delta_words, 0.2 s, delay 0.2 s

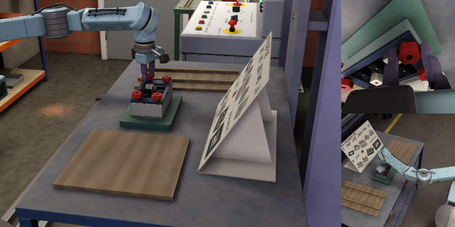R -81 516 1374, 0 100 0, 55 -1 84, 29. Base. Camera 615, 0 43 90, 100 0 0

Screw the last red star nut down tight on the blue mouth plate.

R down 1 cw 1 close 29 B500500500
